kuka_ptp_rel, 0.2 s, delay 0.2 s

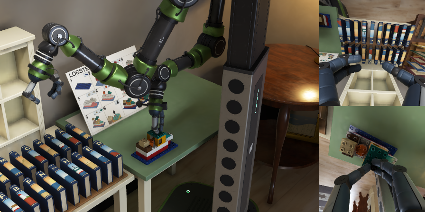R joints -72 0 93 23 -61 147, 174 206 854, -5 -4 -100, 20 -98 3, 2, tips 0 -10 144, 12 8 146, -12 10 146. L joints 43 21 115 -18 -98 -160, 425 585 1128, 0 0 -100, 33 95 0, 42, tips 0 30 130, 12 -29 130, -12 -29 130. Torso joints 731. Base. Camera -534 1718 1967, 36 -78 -51, -91 -42 1

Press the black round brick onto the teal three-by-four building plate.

R: PTP_REL {A1 0.14, A2 -0.07, A3 -1.00, A4 0.33, A5 0.90, A6 -0.63}
R: GRIP(0.0)
L: PTP_REL {A1 0.03, A2 0.06, A3 -0.13, A4 0.03, A5 0.05, A6 0.00}
L: GRIP(42.1)
